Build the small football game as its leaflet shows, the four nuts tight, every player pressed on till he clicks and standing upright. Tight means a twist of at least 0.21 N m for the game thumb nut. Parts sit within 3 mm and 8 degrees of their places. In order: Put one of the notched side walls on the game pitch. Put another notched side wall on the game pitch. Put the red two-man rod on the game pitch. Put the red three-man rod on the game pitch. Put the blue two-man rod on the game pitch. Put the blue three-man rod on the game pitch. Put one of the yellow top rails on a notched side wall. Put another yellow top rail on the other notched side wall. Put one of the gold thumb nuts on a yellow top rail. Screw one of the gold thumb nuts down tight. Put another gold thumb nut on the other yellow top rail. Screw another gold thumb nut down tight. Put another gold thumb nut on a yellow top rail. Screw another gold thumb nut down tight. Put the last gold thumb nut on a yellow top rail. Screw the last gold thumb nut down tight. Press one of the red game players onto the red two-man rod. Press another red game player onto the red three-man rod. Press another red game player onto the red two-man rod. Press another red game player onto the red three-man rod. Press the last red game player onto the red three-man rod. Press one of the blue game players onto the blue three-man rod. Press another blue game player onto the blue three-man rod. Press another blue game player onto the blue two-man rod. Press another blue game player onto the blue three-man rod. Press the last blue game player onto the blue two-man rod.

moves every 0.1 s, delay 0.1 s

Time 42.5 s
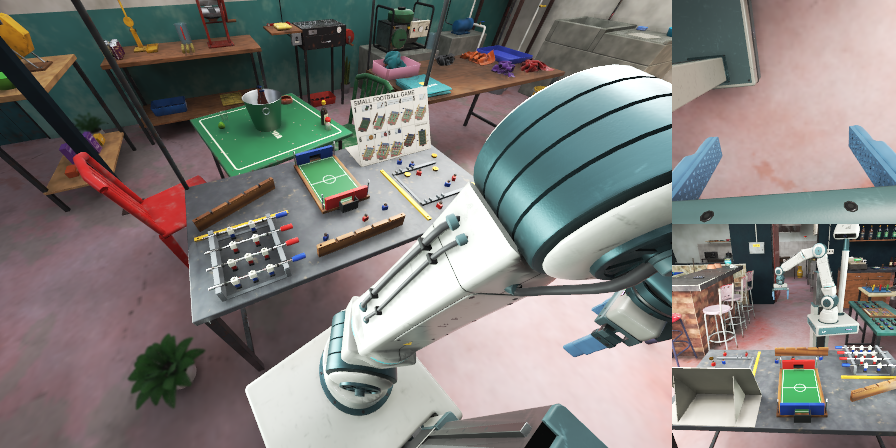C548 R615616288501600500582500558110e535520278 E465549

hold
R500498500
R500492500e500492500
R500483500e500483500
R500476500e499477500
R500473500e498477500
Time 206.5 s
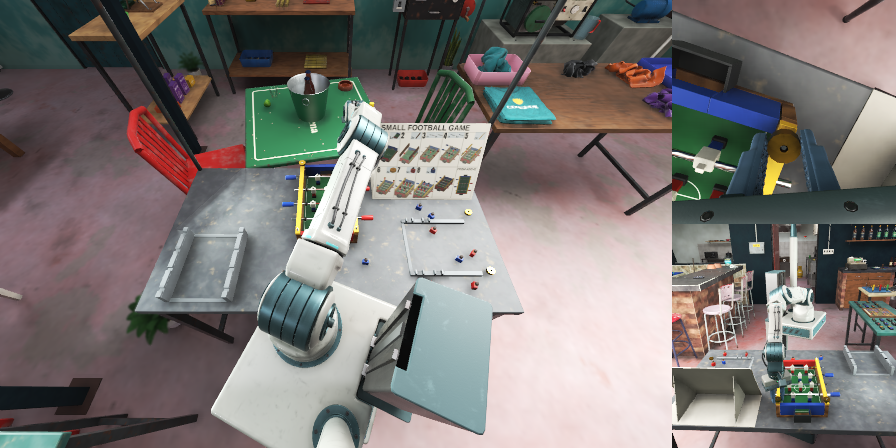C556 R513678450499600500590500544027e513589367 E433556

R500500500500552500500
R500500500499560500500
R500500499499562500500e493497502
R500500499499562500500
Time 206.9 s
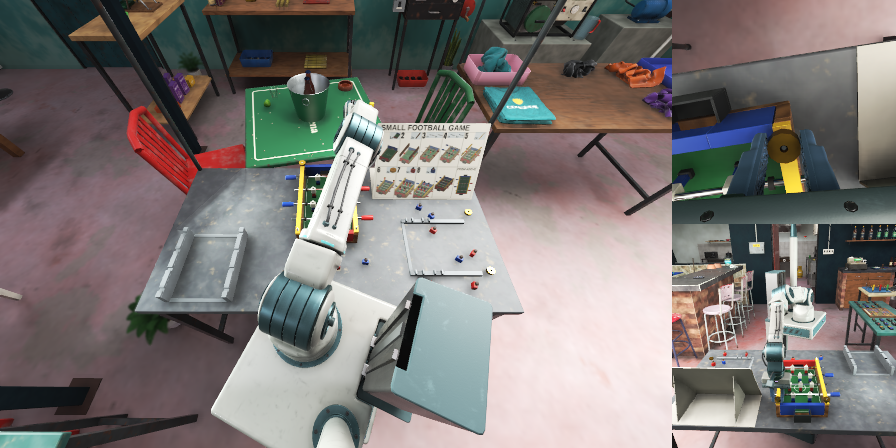C556 R513678450499600501599501484027e510587367 E433556

R500500499500562500500
R500500499500562500500
R500500499499563500500
R500501499499563500500
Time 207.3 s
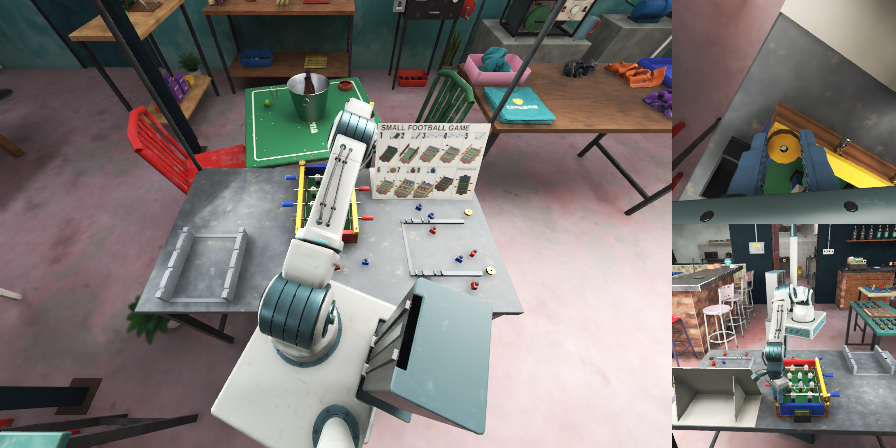C556 R513678450499600501551501414027e506585368 E433556

R500501499499562500500e491499502
R500501500499562500500
R501501500499562500500
R501500500499562500500
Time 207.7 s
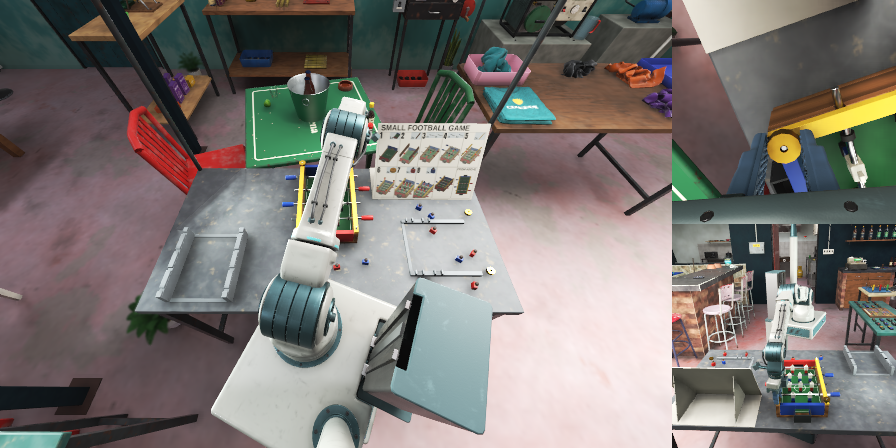C556 R513678450499600501467501406027e502585369 E433556

R501500500499562499500
R501500500499562499500e490502503
R501500500499558500500
R501500500500538500500
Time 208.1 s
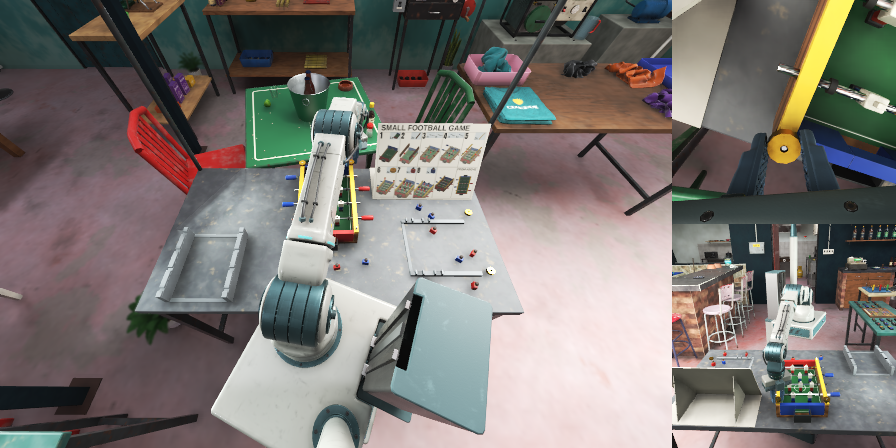C556 R513678450500600500407500464027e497585370 E433556

R501500500500516500500
hold
hold
R501500500500491500510
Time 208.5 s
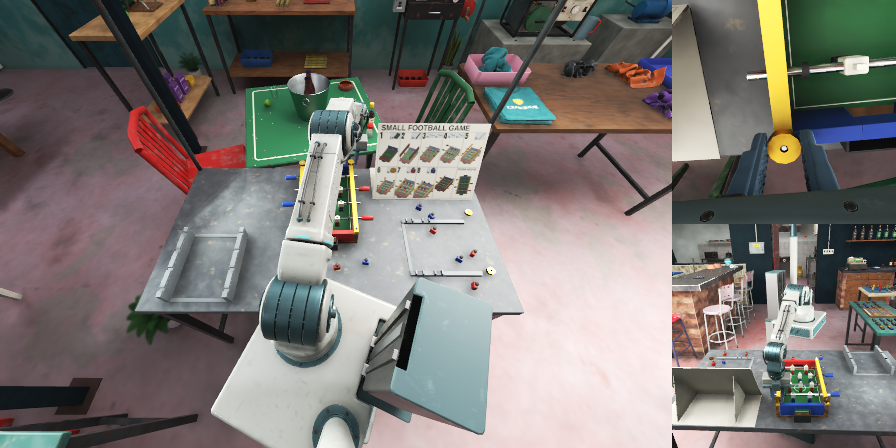C556 R513678450500600501400500498027e496585370 E433556

R501500500500479500500
R500500500500462500500
R499500500501448500500
R500500500501440500500
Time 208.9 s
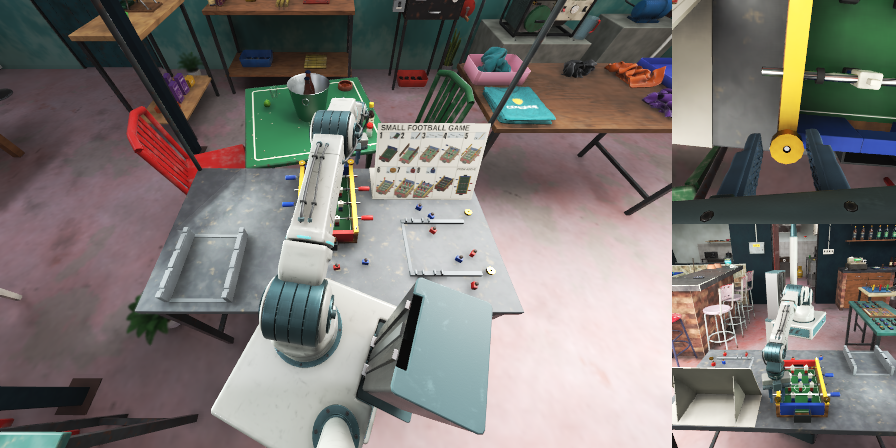C556 R513679450500600500404500471037e497585370 E433556

R500500500501438500500
R500500500500437500500e514502497
R499500500500437500500
R500500500501438500500
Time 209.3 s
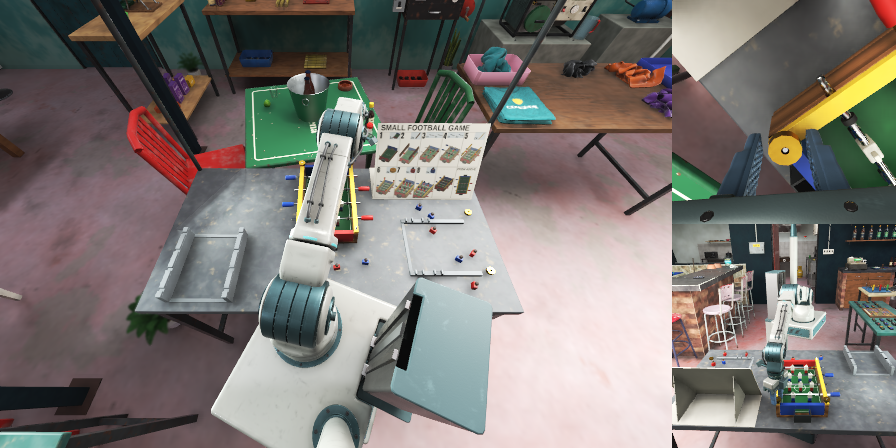C556 R513679450500600501459501409037e501585369 E433556

R499500500501438500500
R499499500501438500500
R499499500500438500500
R500500500500438500500e513505497
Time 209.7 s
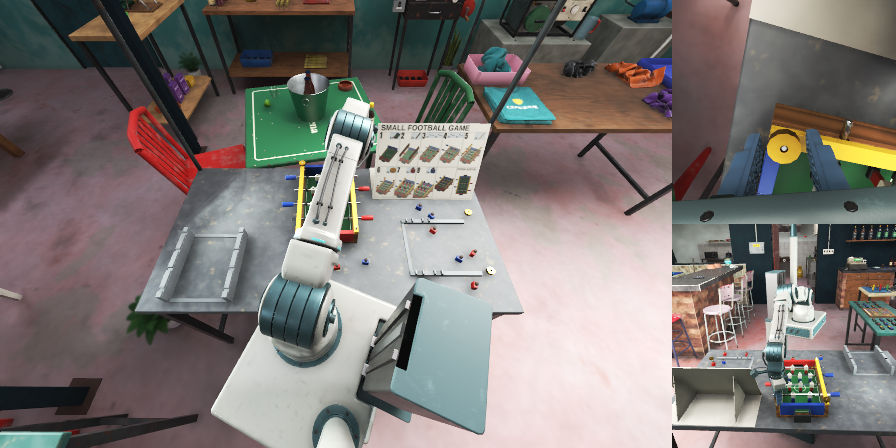C556 R513679450500600501544501410037e505585368 E433556

R500500500500438500500
R500500500501438500500
R499500500501438500500
R499500499500438500500
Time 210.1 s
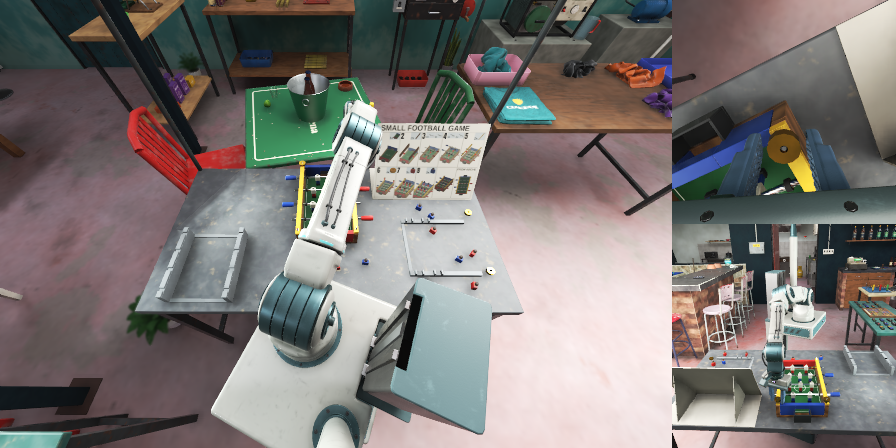C556 R513679450499600501597501475037e510587367 E433556

R500500500500444500479
R500500500500471500500
R499499500500504500500
R500499500500534500500e498498500
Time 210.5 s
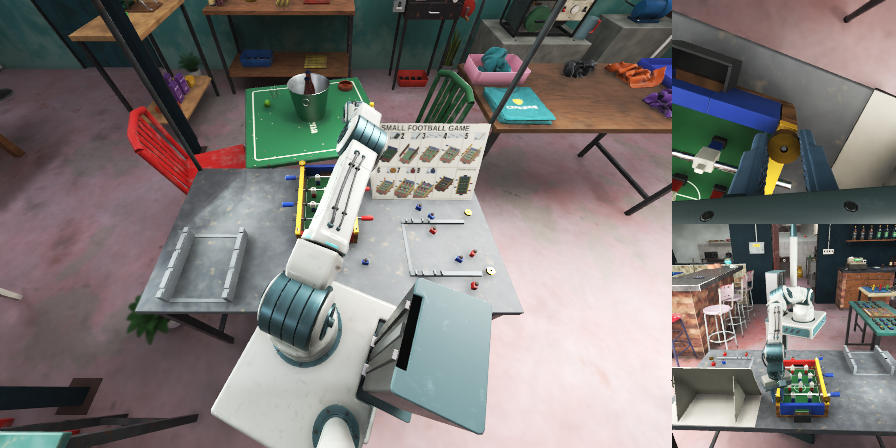C556 R513679450499600500590501544026e512589367 E433556

R500500500500552500500
R500500500499560500500
R500500499499562500500
R500500499499562500500
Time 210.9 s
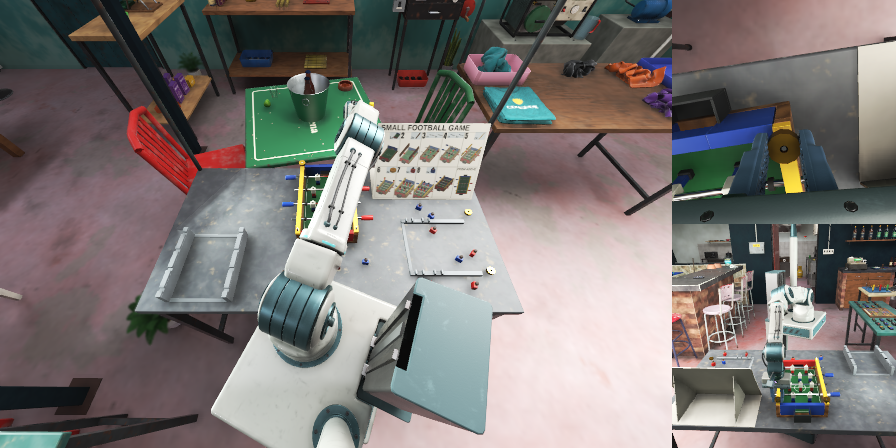C556 R513679450499600501599501484025e510587367 E433556

R500500499499562500500e492497502
R500500499499562500500
R500500499499563500500
R500500499499562500500
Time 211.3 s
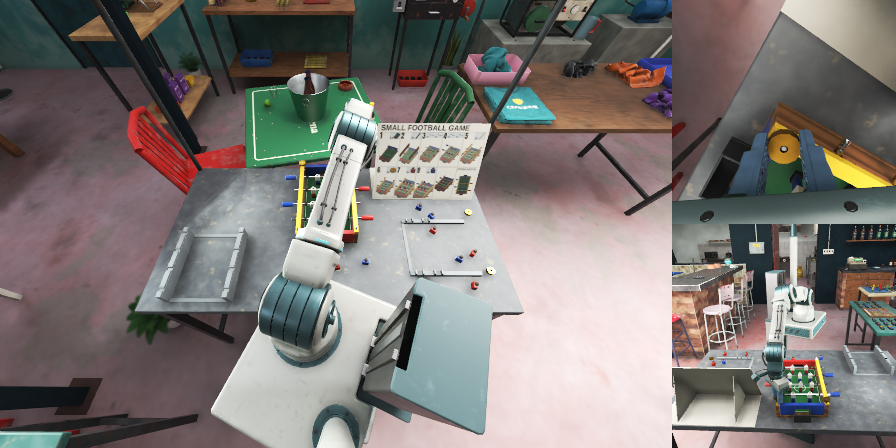C556 R513679450499600501551501414025e506586368 E433556

R500500499499562500500
R501500499499562500500
R501500499499562500500e491500502
R501500499498562500500
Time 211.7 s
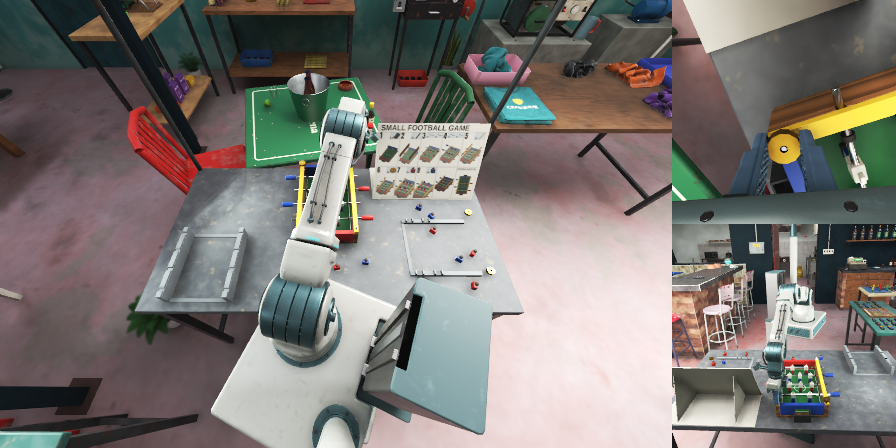C556 R513679450500600502467501405025e501584369 E433556

R501500500498562500500
R501500500499562500500
R501500500499558500500
R501500500500538500500
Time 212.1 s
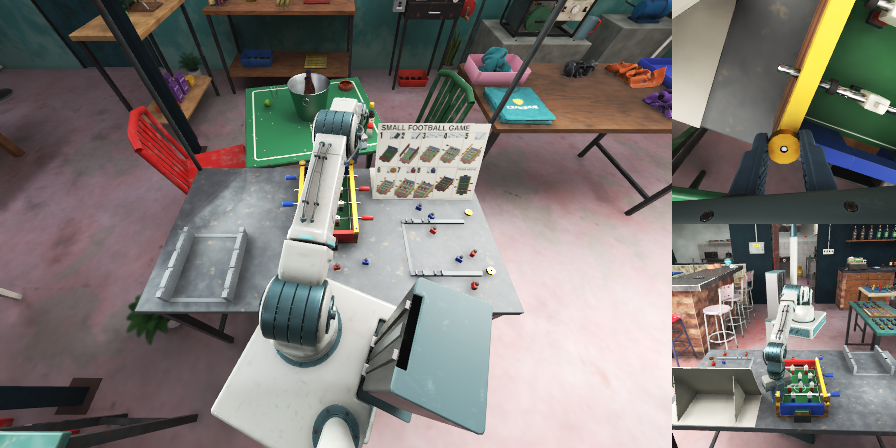C556 R513679450500600501407500464025e497585370 E433556

R501500500500516500500
hold
hold
R501500500500491500512
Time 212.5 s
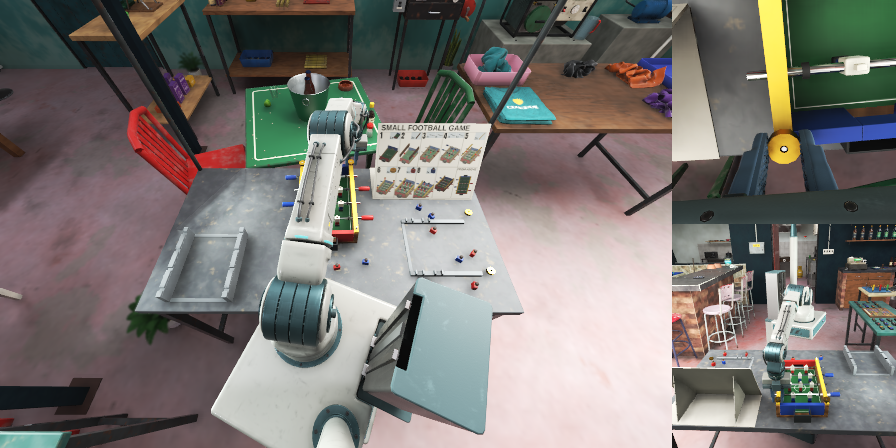C556 R513679450499600500400499497025e495585370 E433556

R501500500500480500500
R501500500500462500500e510500498
R499500500501448500500
R500499500501440500500
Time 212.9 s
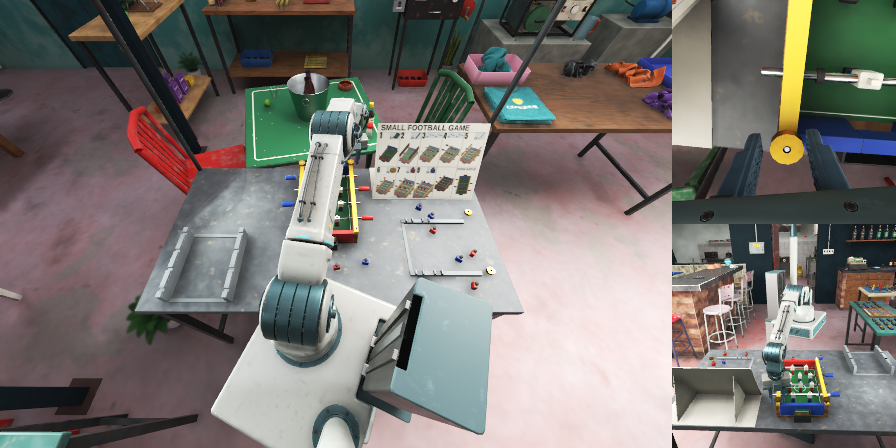C556 R513679450500600500404500471037e497585370 E433556

R499499500501438500500
R499500500500438500500
R499500500500438500500
R500500500501438500500e514501497
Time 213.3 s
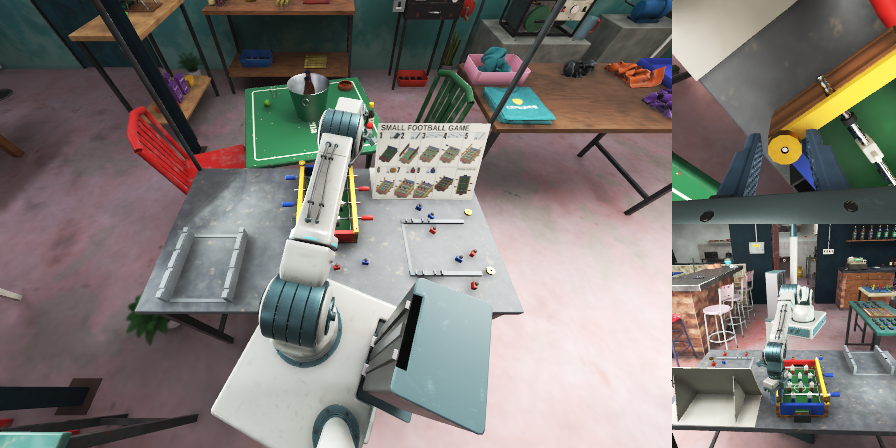C556 R513679450500600501459501409037e501585369 E433556

R500500500501438500500
R500500500501439500500
R499500500500439500500
R499500500500438500500
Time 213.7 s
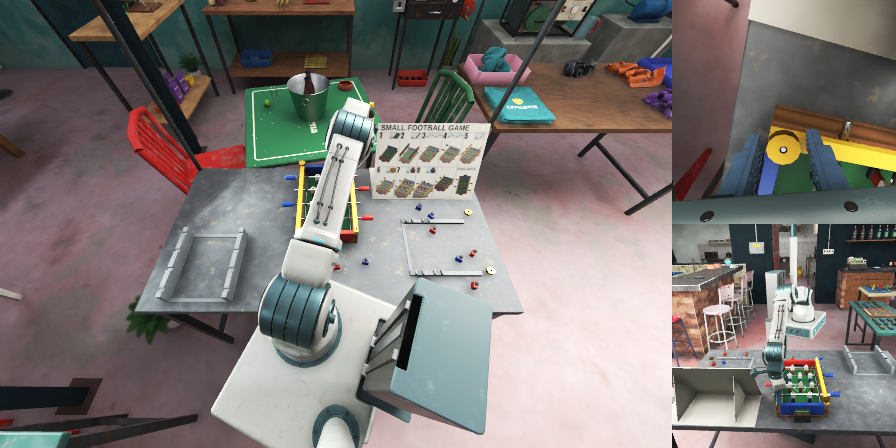C556 R513679450500600501543501410037e506585368 E433556

R500499500500438500500
R500499499500438500500e513505497
R500500500501438500500
R500501500501439500500
